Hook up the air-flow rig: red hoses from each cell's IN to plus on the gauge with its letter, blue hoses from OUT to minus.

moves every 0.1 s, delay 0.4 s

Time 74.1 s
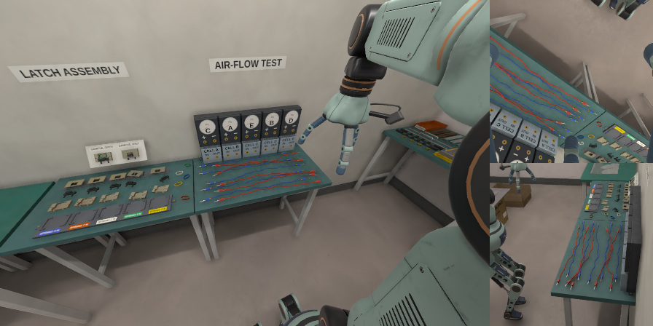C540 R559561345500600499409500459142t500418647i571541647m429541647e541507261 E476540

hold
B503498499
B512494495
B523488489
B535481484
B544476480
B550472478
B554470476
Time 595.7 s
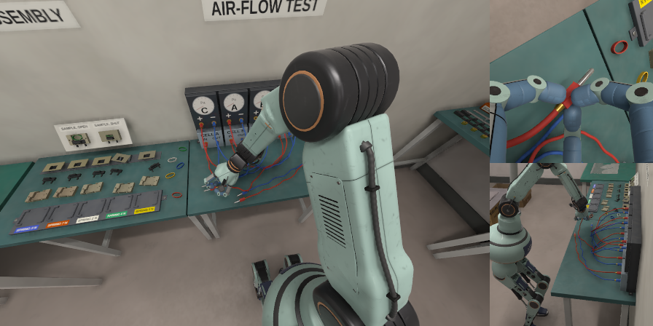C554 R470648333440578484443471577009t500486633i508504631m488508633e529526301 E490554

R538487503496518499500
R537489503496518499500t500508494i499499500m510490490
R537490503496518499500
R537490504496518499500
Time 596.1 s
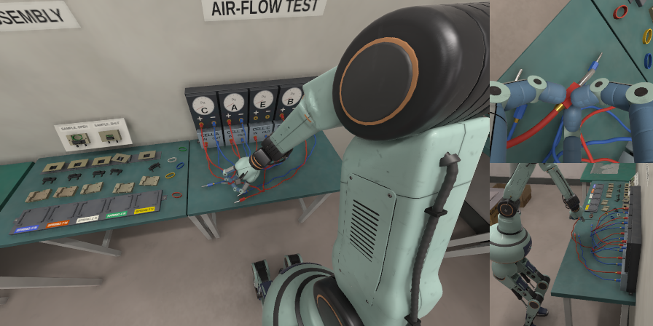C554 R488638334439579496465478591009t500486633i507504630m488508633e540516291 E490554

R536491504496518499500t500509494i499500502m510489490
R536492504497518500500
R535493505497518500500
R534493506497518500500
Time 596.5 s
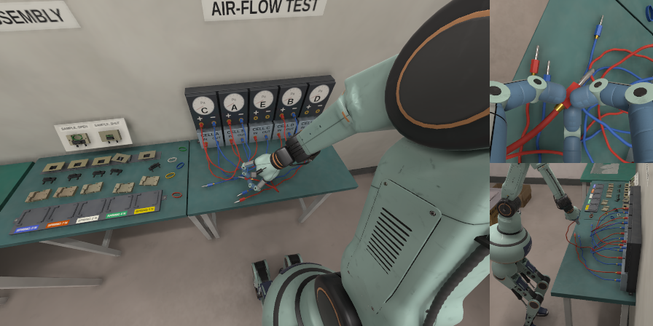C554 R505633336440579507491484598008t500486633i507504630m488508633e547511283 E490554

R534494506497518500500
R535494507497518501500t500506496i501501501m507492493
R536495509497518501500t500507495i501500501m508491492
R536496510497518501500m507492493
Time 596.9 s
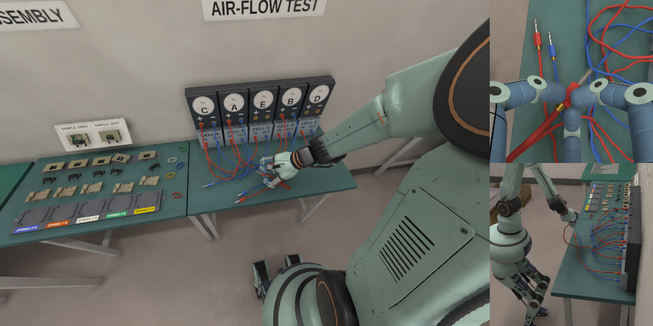C554 R521629338443580519518489598009t500486633i507504631m488508633e551509276 E490554

R537496511497519501500m508491491
R538497512497519502500m508491492
R539498513498518502500
R541500517498518502500
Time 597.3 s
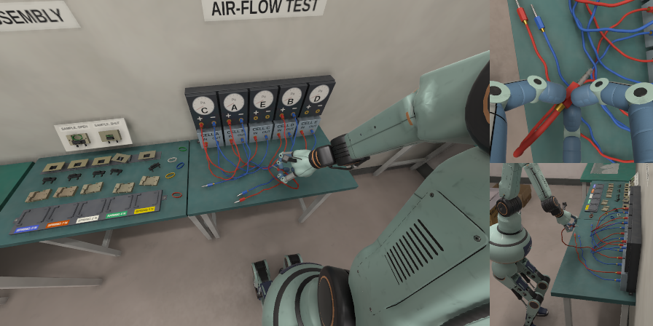C554 R536627342448580530544494590009t500486633i508504632m488508633e553507273 E490554

R543500521498519503500
R542500527499517503500
R541500533500515503500t500508494i499500500m509490491
R535501539501512503500t500509494i498499499m510490490
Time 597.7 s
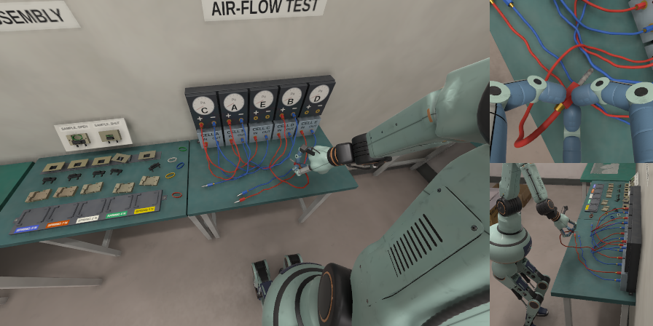C554 R553625347455580540566500575009t500486633i508504632m488508633e556508274 E490554

R529501544502510502500
R522500549502507502500
R516500552503505502500
R511501554505503501500
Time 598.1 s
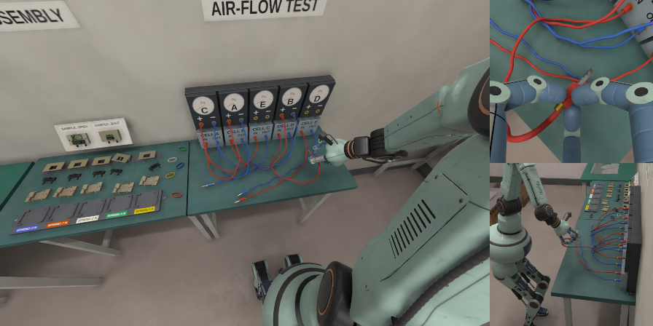C554 R571625359462579549583505556009t500486633i508504632m488508633e562511281 E490554

R507501553506501501500
R505502554506499500500
R503504552507497498500
R500505548507496497500
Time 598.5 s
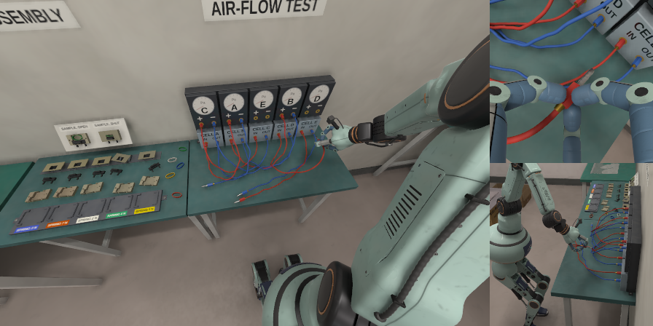C554 R582625379464576554588508547009t500486633i508504632m488508633e569518293 E490554

R497506541506496498500
R495506532505497498500
R495506524504498499500
R497503513t500507494i499500500m509490491
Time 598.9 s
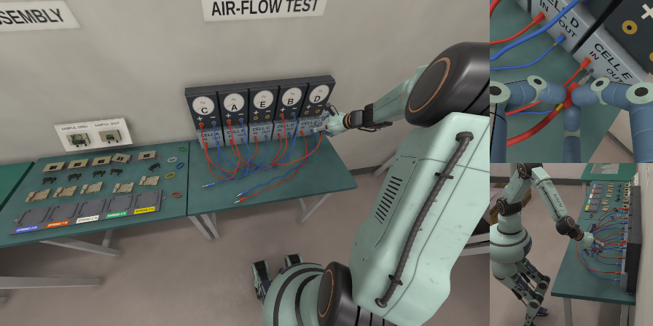C554 R585626402464571560588504548009t500486633i508504632m488508633e574528305 E490554

R498501504501499500500t500506496i500500501m507492493
hold
Rt500507495m508491492
R500500501
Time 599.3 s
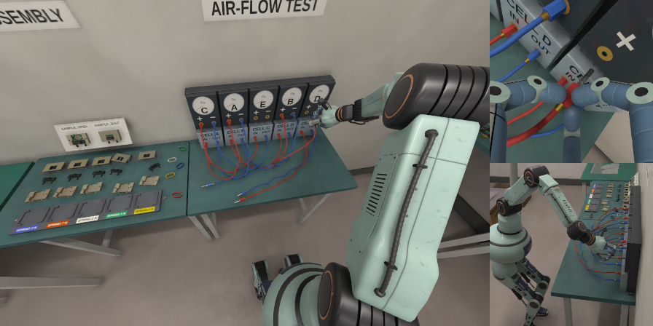C554 R584629416463568563585499552009t500486633i508504632m488508633e575537313 E490554

R499500504499501501500
R498499507498502503500
R497499509498502504500
R498500509498502504500
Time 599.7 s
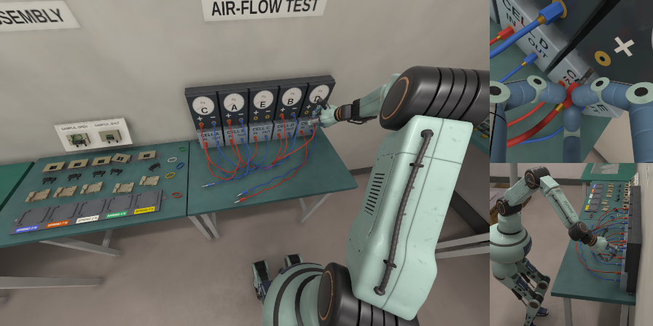C554 R583629417462568563585498553009t500486633i508504632m488508633e575538313 E490554

R499501508
R499500506
R499500505
R499500505501500501500
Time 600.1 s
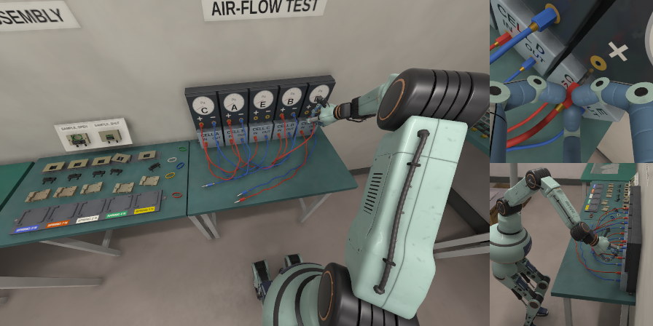C554 R583629420461568562586503551009t500486633i508504632m488508633e576539315 E490554

R499500504507500504500
R500500503513500507500
R501500502517502507500
R500500502518504506500t500505497i495497495m508493494
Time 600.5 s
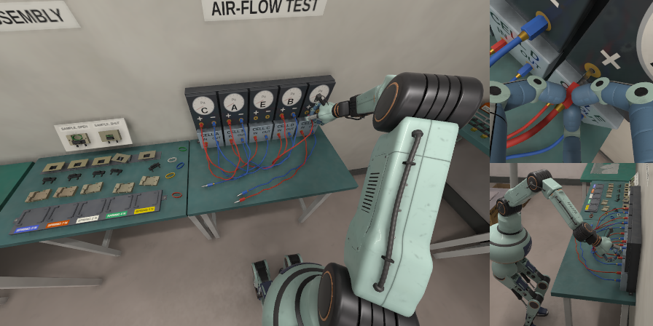C554 R582629423460568562587505550010t500486633i508504632m488508633e576542316 E490554

R500500503518506503500t500504498i498499497m506496496
R500500504517508501500
R499500504511505500500t500505497i500500499m507496495
R499500504504502500500t500506496i499499499m509494493
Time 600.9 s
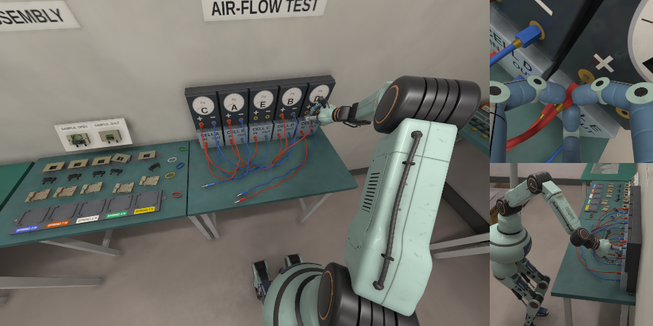C554 R582628425456553572587504550010t500486633i508505633m487507633e578543317 E490554

Rt500507496i497499498m510493493
Ri497498498m510493492
Rt500508496i497498498m511492492
Rt500508495m511492491
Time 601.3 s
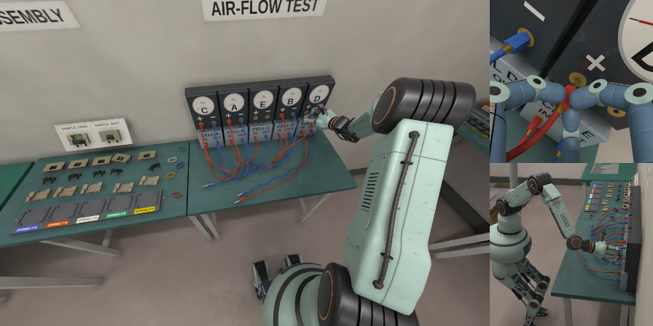C554 R582627426462534586591496542009t500485633i506503629m487508633e578544318 E490554

Rt500510494i495498497m513490490
R498500503t500513491i491495492m517488485
R498500504t500514491m518488484
R498500505
R498499506m519488484
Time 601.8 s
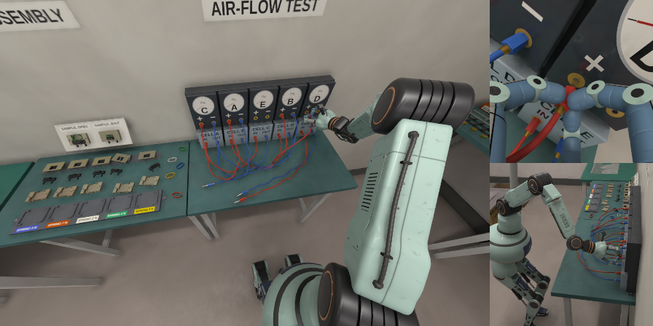C554 R582627426463534586591496541007t500485632i504502628m487508633e578544318 E490554

R498499508
R498499509t500514490i493496496
hold
Rt500514489i495497498m519488483
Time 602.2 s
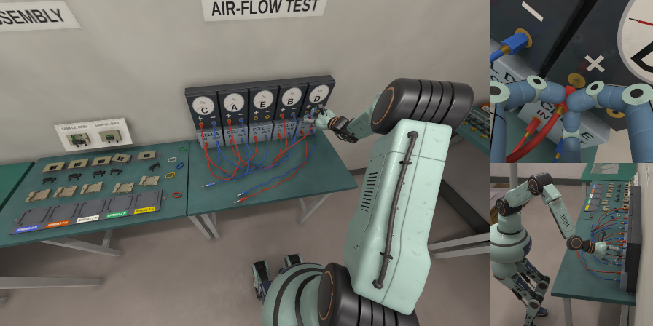C554 R582628426463534586591496541007t500485633i503502627m487508633e577545318 E490554

hold
hold
R500500500
Rt499515488i496497499
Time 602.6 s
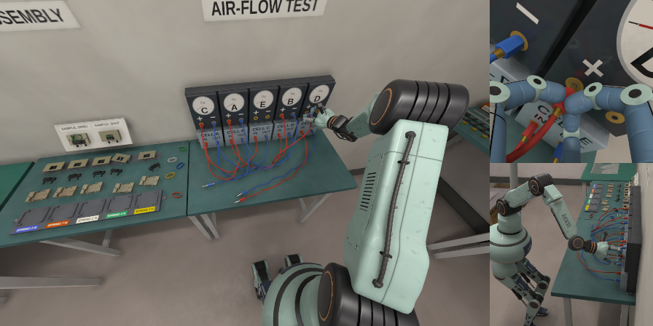C554 R582628428462534586591496541005t500485633i502501625m487508633e577546319 E490554

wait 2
R499500502t500509493i498498500m513492490
Rt500502499i499500500m502498499
R498501500502502500500t500498500i501501500m499501500
R499502496504504499500t500496500i503502501m497502500
R500503490504505498500t500493500i509505502m494503500
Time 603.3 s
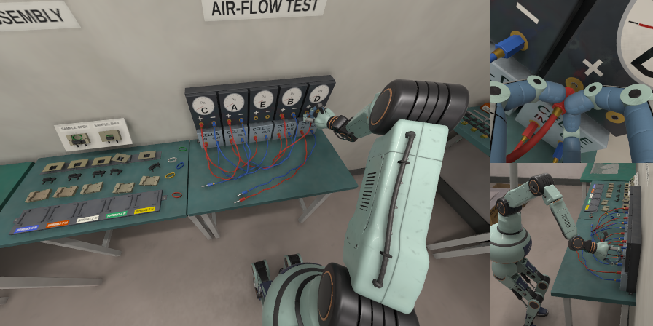C554 R582628428462534586591496541005t500485633i502501625m487508633e577546319 E490554

R501504485503505498500i513507505m494502500
R501502489t500498499i513507505m497501499
R500501497500501500500i508504505m501499499
Rt500502499
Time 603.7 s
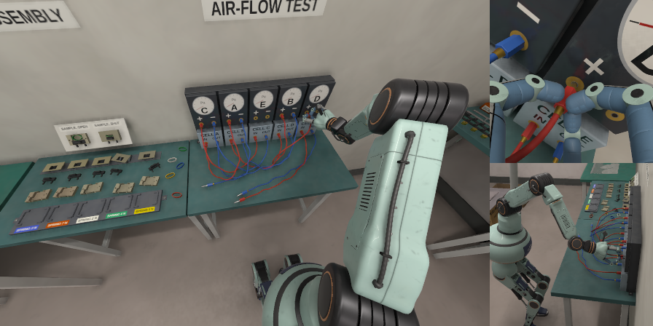C554 R582628427466531589592494538010t500483633i504503626m485510633e577545319 E490554

Rt500507500i498499502m504497500
Rt500506500i497498501m504498500
Ri496498500m504498500
Rt500504500i496498500m505498500
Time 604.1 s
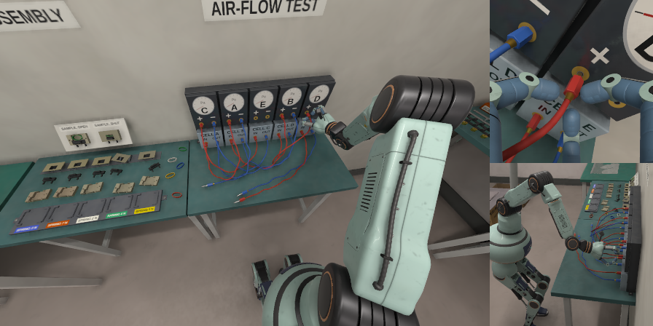C554 R582629424470530591594492534024t500479632i516509631m482510633e576543318 E490554

Rt500504500i496498500m504498500
Rt500504500i496498500m504497500
Rt500504500i496498500m504497500
Rt500504500i496498500m504497500
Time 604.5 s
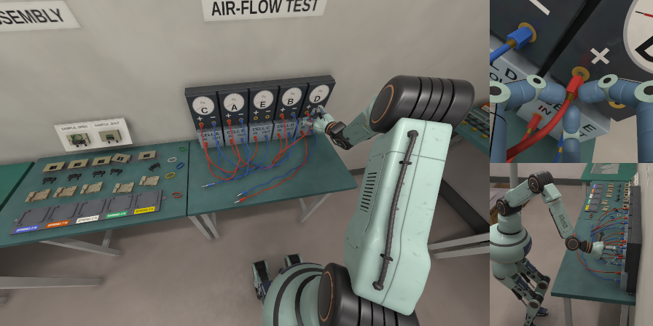C554 R582629424470530591594492534015t500485632i513508632m486508633e576543318 E490554

Rt500499500i496497500m500500499
Rt500505497i494496496m507496495
Rt500514489i482490484m519489483
Rt500522482i475486472m527485472
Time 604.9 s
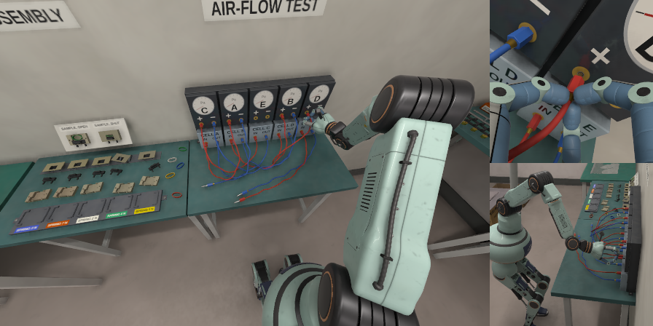C554 R582629424470530590594492534006t500489633i509506633m490506633e576543318 E490554

Rt500518486i478487477m523486477
Ri480489480m522486479
Rt500518485i481489483m523486476
Rt500520483i481489482m526485473
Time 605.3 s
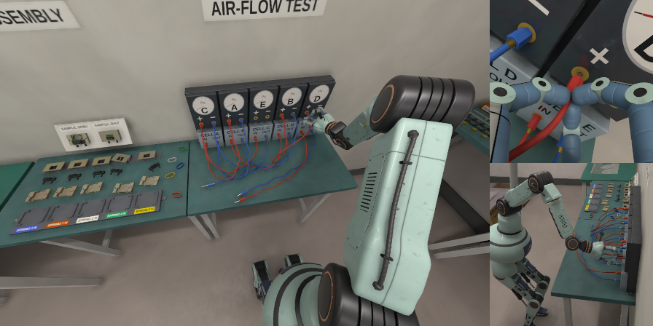C554 R582629424470530591594492534004t500490633i508505633m491506633e576543318 E490554

R500500502t500522481i479488479m528484469
R499499505t500523480i478487477m529483467
R499499507t500523479
R498500511
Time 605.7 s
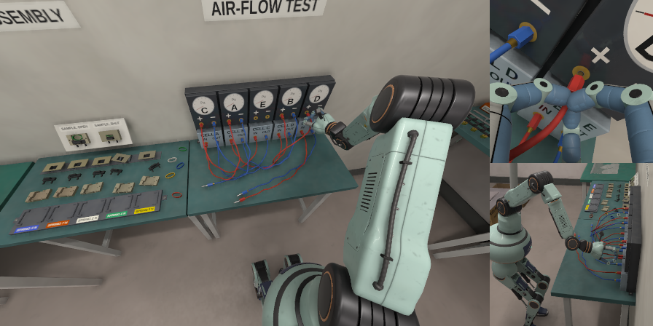C554 R582629423470530590594492534000t500491633i503502628m491505633e576543318 E490554

R498500514
R497500517
R496501518
R497501516
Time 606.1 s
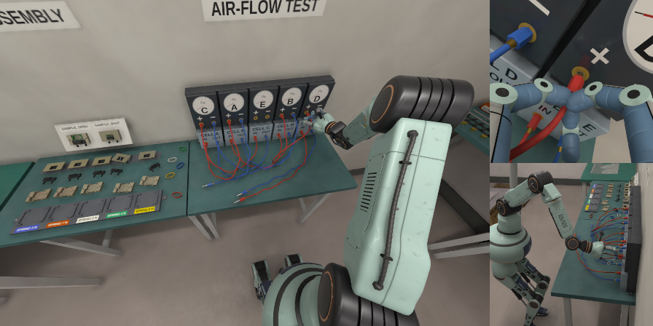C554 R582629424470530590594492534000t500491633i502502628m490505633e576543318 E490554

R497501518
R497501519
hold
Ri481488479
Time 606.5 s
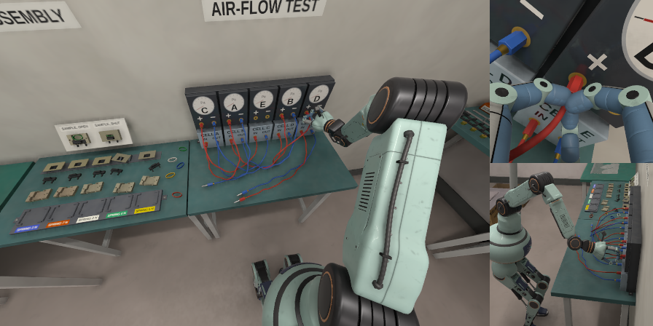C554 R582628427470531590594492534000t500491633i501502627m489505633e575545320 E490554

hold
Rt500523481i482489482m531485471
R497501513t500520485i486491487m527487477
R498501509t500517489i489493492m524490483
R498502505t500513492i494496496m519492488
R499502502t500510493i497497498m516494491
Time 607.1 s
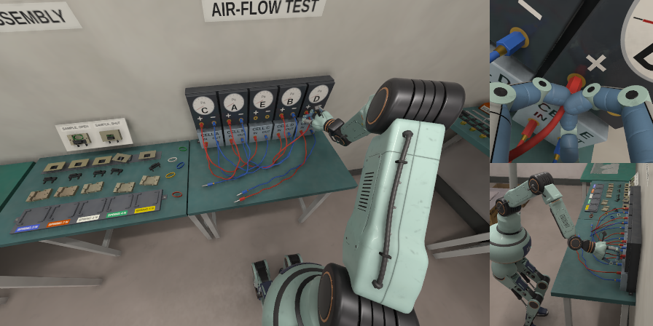C554 R582628428470531590594492534000t500490633i500501626m488504632e575545321 E490554

R499502498t500509494i498498499m514495492
R500502495t500508495i499498500m513495493
R500502495t500505497i500499501m509496495
R501501496i501499500
